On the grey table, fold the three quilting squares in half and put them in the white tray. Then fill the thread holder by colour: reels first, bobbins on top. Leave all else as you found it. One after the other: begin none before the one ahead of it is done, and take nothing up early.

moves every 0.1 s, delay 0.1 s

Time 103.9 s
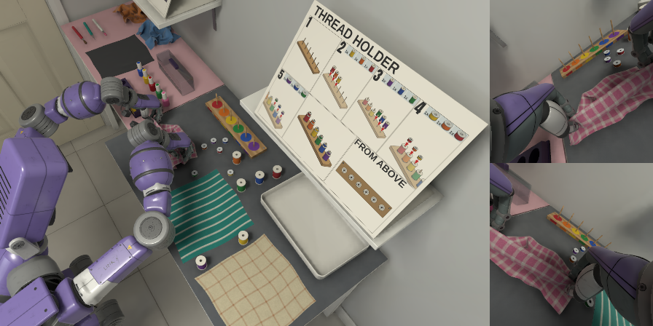C556 R445761435497600498581504559001t515541623i521555624m504558624r488553622e442727349 L417761473497600498419497441000t516460624i521445625m504444625r487449621e328737451

R503507502 L503507502
R502507501 L502506501
R501506501501500499500 L501507501
R501507501 L501508501501500499500
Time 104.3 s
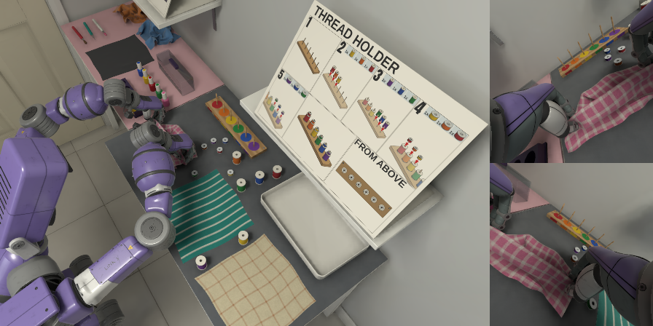C556 R446764436497600498581503559001t515541623i521555624m504558624r488553622e443729349 L418764474498600498419497441000t516460624i522445625m504444625r487449621e328737451

R501507500501500499500 L500507500501500498500
R501507500501500498500 L500507500501500498500
R500506500501500498500 L500506500501500499500
R500505500501500499500 L500505500501500499500
